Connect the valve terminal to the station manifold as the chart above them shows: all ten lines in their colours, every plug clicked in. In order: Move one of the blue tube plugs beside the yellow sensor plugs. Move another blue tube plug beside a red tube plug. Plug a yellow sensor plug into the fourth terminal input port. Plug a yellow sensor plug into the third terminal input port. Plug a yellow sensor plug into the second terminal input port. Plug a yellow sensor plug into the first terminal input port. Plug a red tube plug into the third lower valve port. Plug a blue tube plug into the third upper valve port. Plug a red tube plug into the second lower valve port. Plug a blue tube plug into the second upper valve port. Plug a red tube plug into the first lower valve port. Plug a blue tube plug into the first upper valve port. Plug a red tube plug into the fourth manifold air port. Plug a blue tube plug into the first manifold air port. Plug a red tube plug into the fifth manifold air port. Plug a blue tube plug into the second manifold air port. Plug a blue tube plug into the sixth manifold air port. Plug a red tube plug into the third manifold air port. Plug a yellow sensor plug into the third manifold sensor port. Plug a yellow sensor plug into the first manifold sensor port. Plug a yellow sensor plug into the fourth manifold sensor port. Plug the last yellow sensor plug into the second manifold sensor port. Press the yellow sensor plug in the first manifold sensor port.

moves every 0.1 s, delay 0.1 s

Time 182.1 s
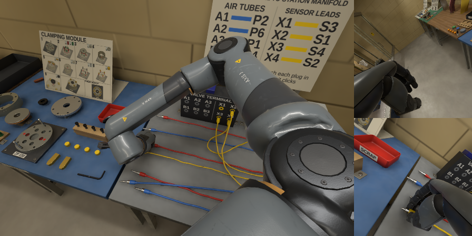C548 R466644337491600502532501595007t516535623i524558625m506560624r487541559e532551341 L362525196499600499599500485022t516472624i525434624m506434624r487460566e418542142 E465548

R500488500
R500494500r500501499
hold
hold
hold
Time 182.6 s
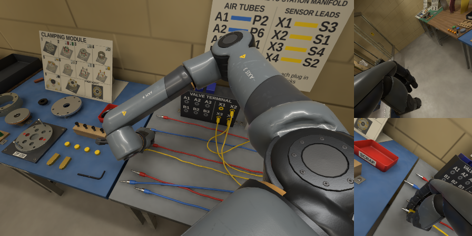C548 R466641337491600502532501595007t516535623i524558625m506560624r486542557e533549341 L362525196499600499599500485022t516472624i525434624m506434624r487460566e418542142 E465548

R501494499500502500500
R502487498500506500500
R506479496500511500500
R510473494499514500500
R515471491499517500500
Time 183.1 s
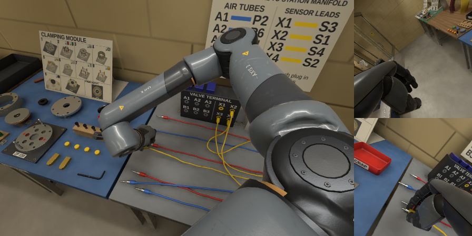C548 R469633335492600503545501589007t516535623i524558625m506560624r486542557e534546341 L362526196499600499599500485022t516472624i525434624m506434624r487460566e418542142 E465548

R521473489499518500500
R526477487499519499500
R530480487499519499500
R533485488500519499500t506529487e515486499
R534488489500519500500e514478497
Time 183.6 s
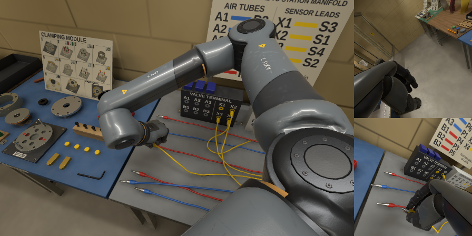C548 R483621329493600505573502569007t516535623i524558625m506560624r486542557e542541341 L362526196499600500599500485022t516472624i525434624m506434624r487460566e418542142 E465548

R536491491499519500500e519479496
R538493493499519499500e523488495
R539496496499519499500
R539499499499518499500
R539501504499518499500
